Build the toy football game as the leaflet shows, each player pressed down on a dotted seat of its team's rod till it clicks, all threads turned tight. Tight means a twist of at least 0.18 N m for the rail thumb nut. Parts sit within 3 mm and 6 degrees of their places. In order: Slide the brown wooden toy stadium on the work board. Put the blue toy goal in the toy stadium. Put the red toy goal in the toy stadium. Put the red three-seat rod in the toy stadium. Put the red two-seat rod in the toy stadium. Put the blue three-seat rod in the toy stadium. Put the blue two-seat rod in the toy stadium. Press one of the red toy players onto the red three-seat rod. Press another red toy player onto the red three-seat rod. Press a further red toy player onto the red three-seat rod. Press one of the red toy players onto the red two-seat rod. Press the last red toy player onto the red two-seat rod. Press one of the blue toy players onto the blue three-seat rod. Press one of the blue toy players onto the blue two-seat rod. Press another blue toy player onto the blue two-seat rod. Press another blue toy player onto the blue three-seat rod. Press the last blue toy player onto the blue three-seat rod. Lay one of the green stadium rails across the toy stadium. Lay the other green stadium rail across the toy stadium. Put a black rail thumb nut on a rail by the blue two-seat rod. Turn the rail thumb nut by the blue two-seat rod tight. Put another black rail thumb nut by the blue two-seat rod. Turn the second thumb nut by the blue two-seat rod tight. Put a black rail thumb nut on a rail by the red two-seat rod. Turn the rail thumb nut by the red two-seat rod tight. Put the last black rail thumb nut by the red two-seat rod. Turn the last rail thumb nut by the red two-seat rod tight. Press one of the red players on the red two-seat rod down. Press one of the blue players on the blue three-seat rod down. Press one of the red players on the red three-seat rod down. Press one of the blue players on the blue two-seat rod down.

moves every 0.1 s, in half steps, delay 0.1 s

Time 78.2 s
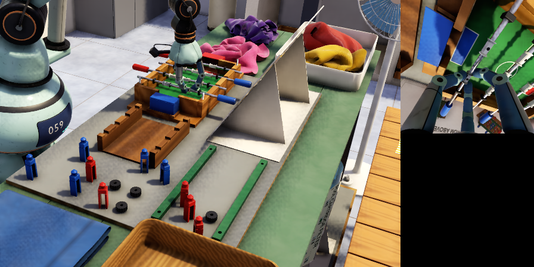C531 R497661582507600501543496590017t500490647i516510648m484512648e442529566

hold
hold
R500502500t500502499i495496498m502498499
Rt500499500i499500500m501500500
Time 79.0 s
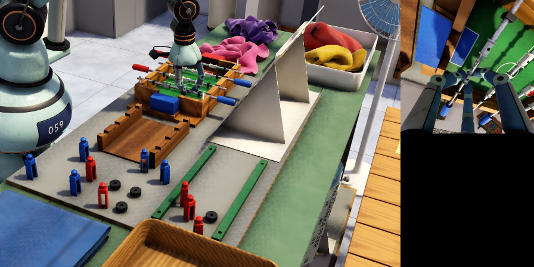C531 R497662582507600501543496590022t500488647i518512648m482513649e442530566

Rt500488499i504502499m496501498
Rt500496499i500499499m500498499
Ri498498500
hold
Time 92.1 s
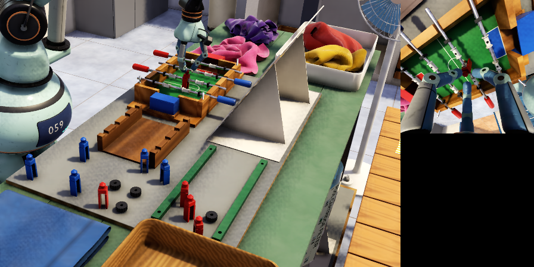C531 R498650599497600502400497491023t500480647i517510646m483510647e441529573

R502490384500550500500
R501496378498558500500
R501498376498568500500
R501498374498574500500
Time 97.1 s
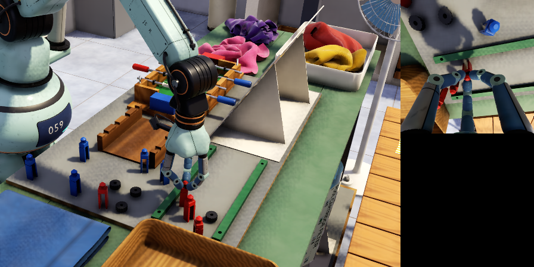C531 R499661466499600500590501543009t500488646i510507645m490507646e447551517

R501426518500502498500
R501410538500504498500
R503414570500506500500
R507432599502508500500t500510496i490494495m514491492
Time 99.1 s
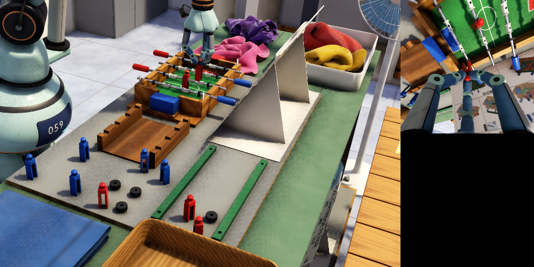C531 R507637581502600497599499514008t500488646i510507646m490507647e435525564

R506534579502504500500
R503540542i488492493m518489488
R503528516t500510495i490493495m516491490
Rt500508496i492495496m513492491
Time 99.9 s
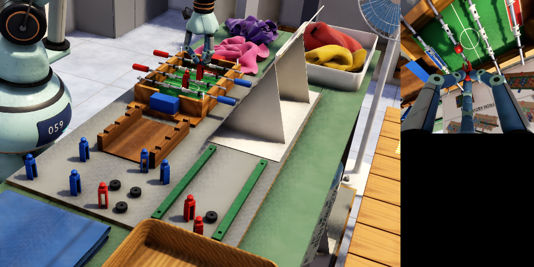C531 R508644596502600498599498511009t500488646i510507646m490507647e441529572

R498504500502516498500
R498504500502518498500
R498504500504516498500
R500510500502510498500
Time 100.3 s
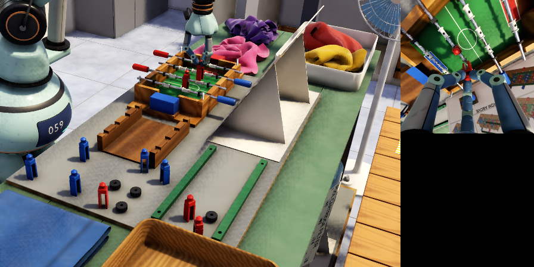C531 R507645596503600500600497500009t500488646i510507646m490507647e441529571

R500518500
R500526502
R500530502
R500532500i490495495m514490491
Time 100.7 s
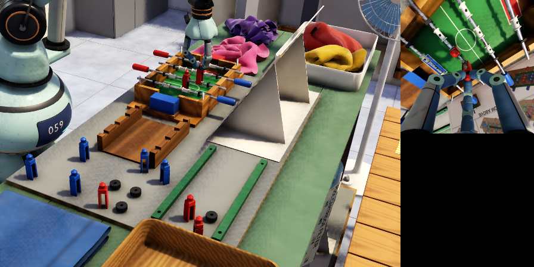C531 R507649596504600500600496497009t500488646i511507646m490507646e442530572

R500530500i491495495m513491491
R500524500
R500520500
R500518500
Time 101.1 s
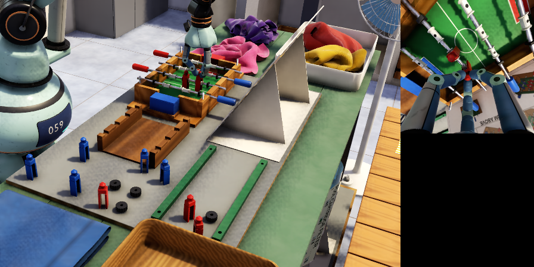C531 R507655596504600500600496497009t500488646i511507646m490507646e445532573

R500516500
R500510500
Rt500509496i489495495m515490491
R500502502t500510495i487494494m516489489
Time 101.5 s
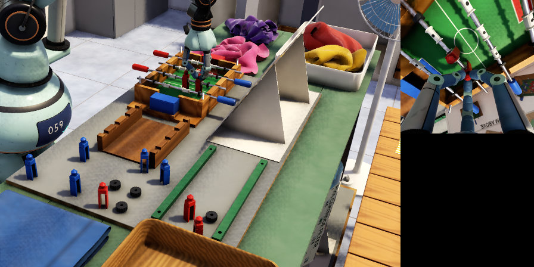C531 R507656596504600500600496497009t500488646i511507646m490507646e446533573

R500498500t500512494i486493493m517488488
R500496500
R500494500
hold
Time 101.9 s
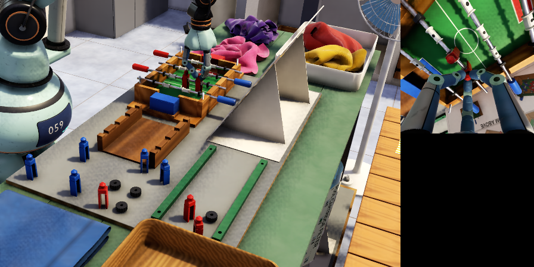C531 R507656596504600500600496498009t500488646i511507646m490507646e446533573

R502496500
hold
hold
R498504500500504500500i486494493
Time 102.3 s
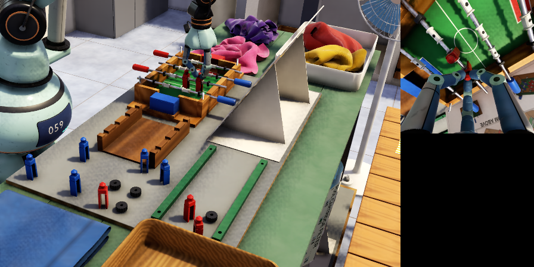C531 R508655596504600500600496498009t500488646i511507646m490507646e446533573

R498508500500506500500
hold
R500502500
Ri485495492m517487488
hold
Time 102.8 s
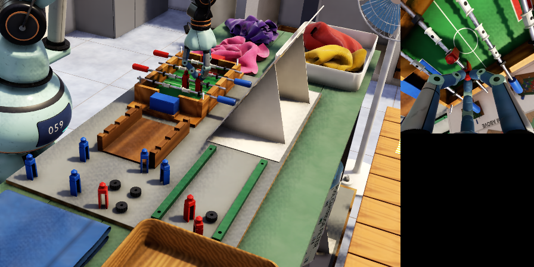C531 R507656596504600500600496495009t500488646i511507646m490507646e446533573

Rt500509495i489496494m513490491
Rt500503499i496499499m505496498
Rt500499500i501501500m499501500
Rt500497500i503502500m497502500
Rt500496500i504502500m496502500
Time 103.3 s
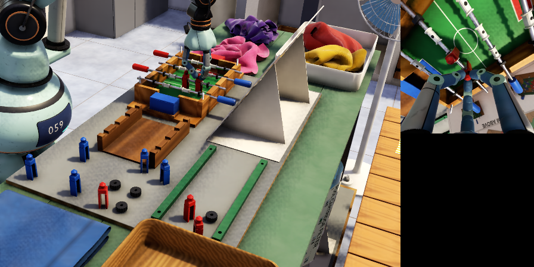C531 R507656596504600500600496495010t500487646i512507647m490508647e446533573

hold
Rt500497500
Rm498501500
Rm498500500
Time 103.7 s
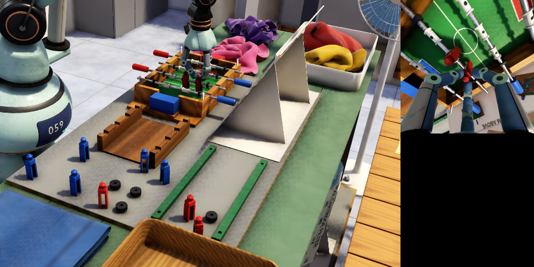C531 R507656596504600500600496495018t500483646i515509647m486509647e446533573

Rt500499500
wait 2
R498474498t500498501i502501500m498501500
R495452488500502500500
R480458448500508500500
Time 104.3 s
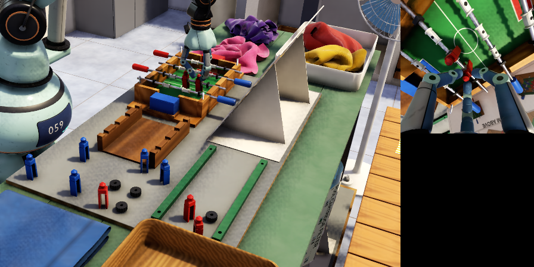C531 R507654596504600500600496495021t500481646i516509647m484510647e445532572

R464478407500514502500t500499500
R456490383500518502500
R452496378500520502500
R451498376500522502500
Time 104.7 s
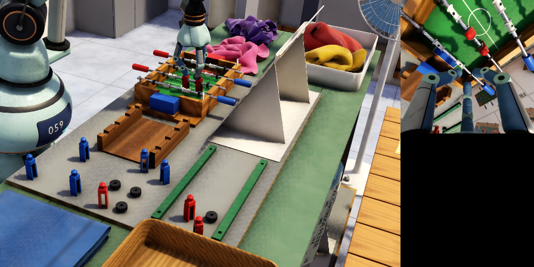C531 R501648579504600500599496486025t500480647i518510647m483511647e436526564

R452500378498524502500
R453502376498528502500
R453502376498530502500
R453500376500530502500
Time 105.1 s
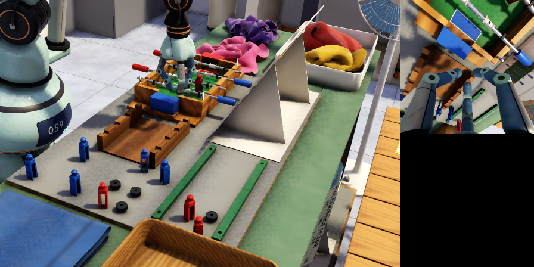C531 R490648553503600500595497468025t500480647i518510647m483511647e428522556

R453500376500530504500
R453500376498530504500
R453500376498530502500
R453500376498530502500
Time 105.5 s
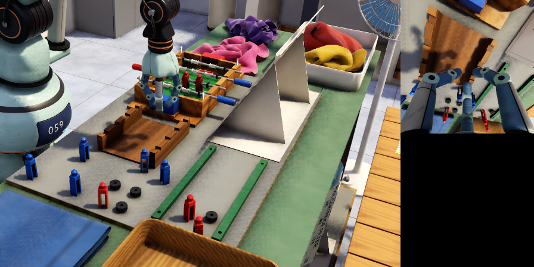C531 R480648526502600500585499448025t500480647i518510647m483511647e424521549

R453502374498530502500
R453502374500528502500
R453502376500528504500
R453504374498526504500
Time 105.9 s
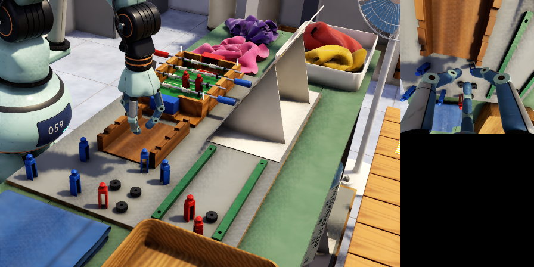C531 R470648499501600501572500431025t500480647i518510647m482511647e424523540

R453506374498524502500
R454512380498520502500
R458520391498516502500
R470532420498512502500
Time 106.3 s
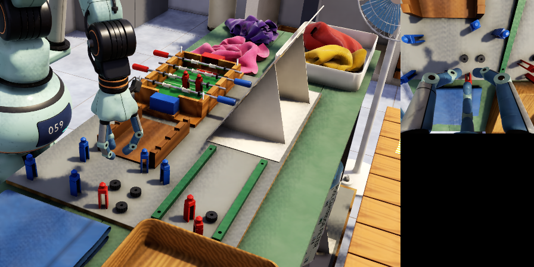C531 R458650470500600501557501418025t500480647i518510647m482511647e425530524

R483538451498508500500
R494526477
R498510494
hold
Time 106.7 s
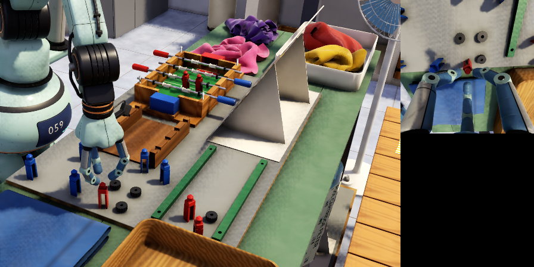C531 R455656461500600501553501415025t500480647i518510647m482511647e426534518

hold
R502512500500502502500
R502524500500504502500
R502526500
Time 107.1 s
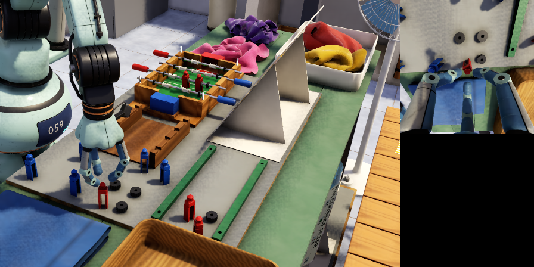C531 R455657461499600500553501415025t500480647i518510647m482511647e426535518

R500524500
R500514500
hold
hold
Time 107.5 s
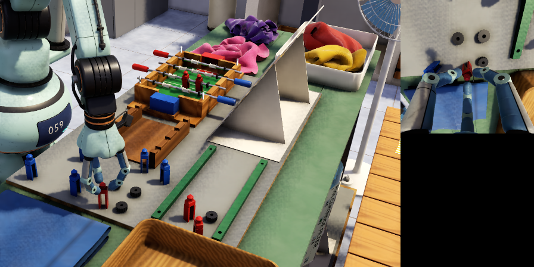C531 R455661461499600500552501414025t500480647i518510647m482511647e428537516

Rt500505500i496498500m504497500
hold
Rt500505500i496497500m505497500
Rt500505500i495497500m505497500
Rt500505500i495497500m505497500
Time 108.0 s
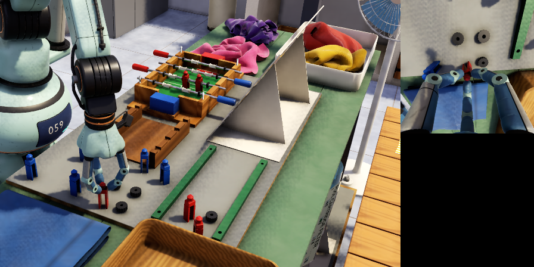C531 R455661461499600500552501414016t500484647i514508647m486508647e428537516

Rt500505500i495497500m505497500
Rt500503498i497498498m504498498
Rt500508495i491495494m510494493
Rt500512493i485492490m516491489
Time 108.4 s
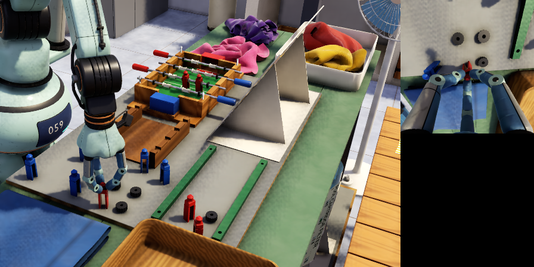C531 R455661461499600500552501414011t500487648i512506648m488507648e428537516

Rt500514493i483491490m517490489
Rt500513493i484491490
Ri485491491
Rt500512494
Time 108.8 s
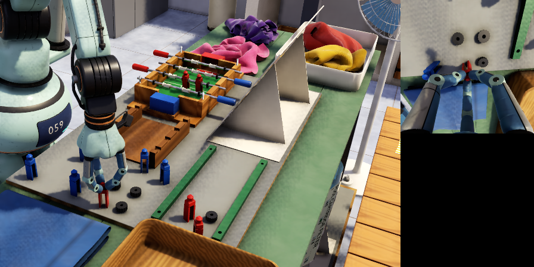C531 R455661461499600500552501414008t500488646i510506646m489507647e428537516

Rm518490489
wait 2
R500478502
R500454506500498500500
R504430522500492500500
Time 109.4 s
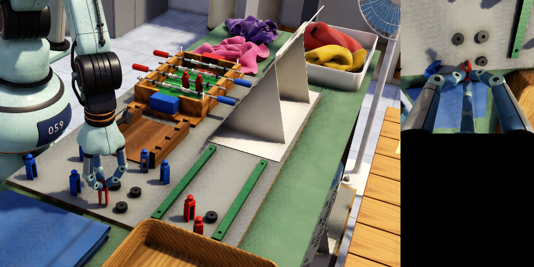C531 R455657462499600500552501415008t500488646i510506646m489507647e426534518

R511420547500488500500
R518430580500482500500
R523446606500478500500
R526466620500474500500
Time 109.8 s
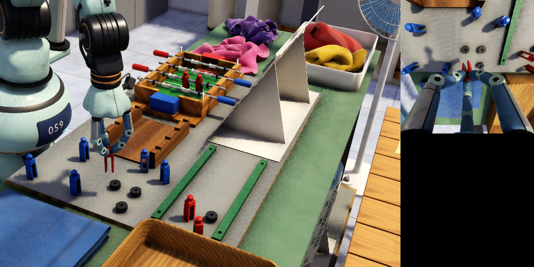C531 R458643474499600499561500421008t500488646i510506646m489507647e422527529

R525484624498472500500
R527494626500470500500
R529498628500468500500
R527500626500468500500
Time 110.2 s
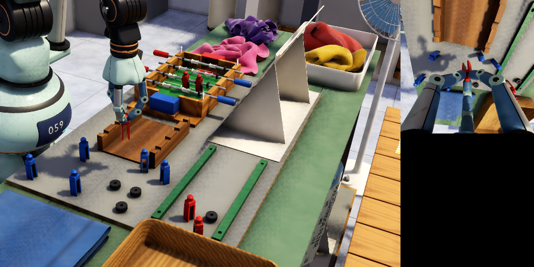C531 R464639501500600497576499435008t500488646i510506646m489507647e417519546

R527502628500468498500
R527502626500466498500
R527500626500464498500
R529500628502464498500
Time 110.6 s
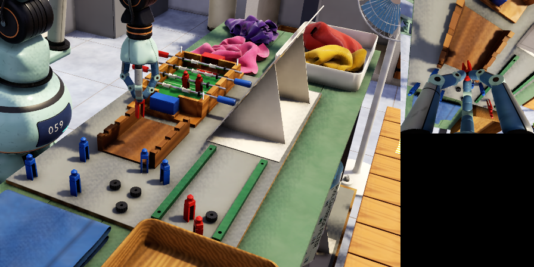C531 R469639528501600495590497456008t500489646i510506646m489507647e411516554

R529502630502466498500i486492491m518489488
R527502628500466498500
R527500628500466498500
R529500628502468498500
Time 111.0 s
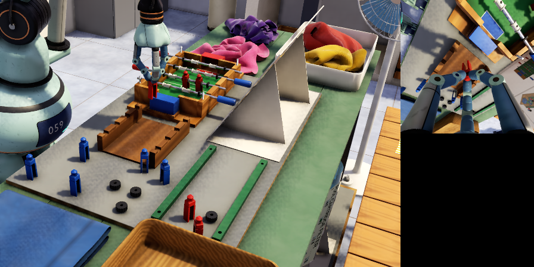C531 R475639556503600494598496481008t500489646i510506646m489507647e410516558

R529502628502470498500
R529502628502474498500
R529502628502474498500
R527506624502478498500
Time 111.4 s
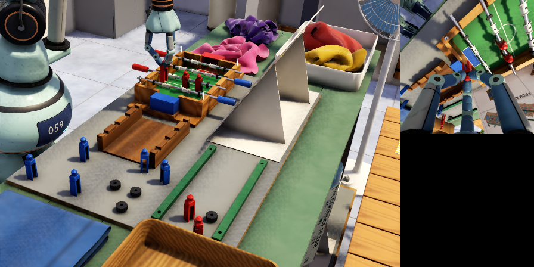C531 R481639583506600495600494502008t500489646i510506646m489507647e417517562

R526510616502482500500
R518520583502488500500
R510526551504492498500
R506518523
